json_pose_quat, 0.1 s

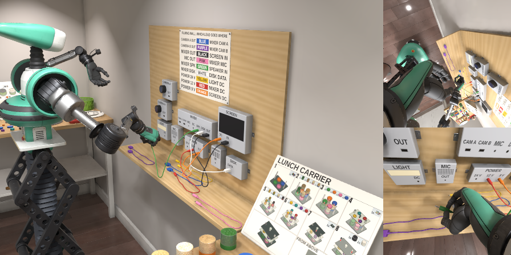R 498 -81 110, 17 49 -86, 92 -40 -4, 0, tips 19 35 106, 19 55 108, 7 45 63, -10 43 56, -22 41 51. L 406 253 408, 35 -91 -20, -10 -25 96, 20, tips 15 -29 124, 21 -64 125, 4 -65 125, -12 -65 122, -28 -67 109. Base. Camera -319 -1782 737, 51 82 -28, 85 -53 1
{"right": {"position": [0.498, -0.081, 0.110], "rotation": [0.163, -0.808, -0.525, -0.213], "gripper": 0.000, "thumb": [0.019, 0.035, 0.106], "index": [0.019, 0.055, 0.108], "middle": [0.007, 0.045, 0.063], "ring": [-0.010, 0.043, 0.056], "little": [-0.022, 0.041, 0.051]}, "left": {"position": [0.406, 0.253, 0.408], "rotation": [0.607, 0.773, 0.072, 0.172], "gripper": 0.020, "thumb": [0.015, -0.029, 0.124], "index": [0.021, -0.064, 0.125], "middle": [0.004, -0.065, 0.125], "ring": [-0.012, -0.065, 0.122], "little": [-0.028, -0.067, 0.109]}, "base": [0.000, 0.000, 0.000]}

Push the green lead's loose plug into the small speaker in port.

{"right": {"position": [0.483, -0.135, 0.115], "rotation": [0.162, -0.848, -0.459, -0.208], "thumb": [0.021, 0.058, 0.091], "index": [0.024, 0.034, 0.092], "little": [-0.021, 0.041, 0.051]}, "left": {"rotation": [0.606, 0.773, 0.073, 0.172]}}
